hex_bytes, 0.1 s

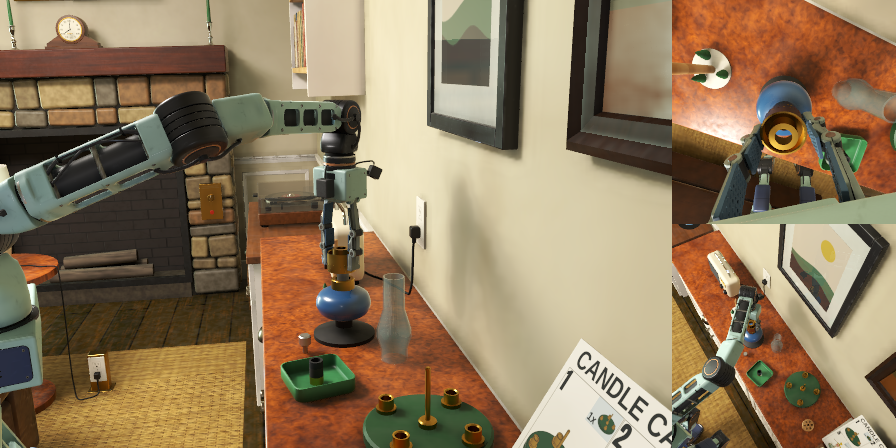R 0 371 1228, -1 100 -1, 70 0 -72, 58. Camera 542, -1 24 97, 100 3 0

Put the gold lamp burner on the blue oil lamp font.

7FD803807800800800AA7
